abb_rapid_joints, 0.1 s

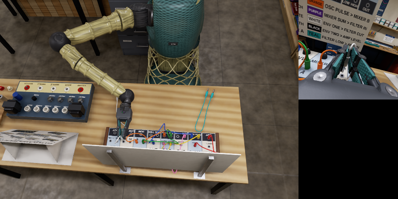R joints 110 55 53 122 -11 66 115, 837 -248 970, 100 1 -2, 1 -100 0, 12. Torso joints 528. Base. Camera 1233 19 2160, -46 -10 -88, -8 99 -7
MoveAbsJ [110.2,54.7,52.7,122.5,-11.0,65.7,115.5], vmax, fine, tool0;
g_MoveTo 12.1;
Set_torso [528.1];
Set_base [0.0,0.0,0.0];

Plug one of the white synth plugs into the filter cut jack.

MoveAbsJ [110.2,54.9,52.6,122.6,-11.3,65.6,115.5], vmax, fine, tool0;
g_MoveTo 0.0;
Set_base [0.0,0.1,0.0];
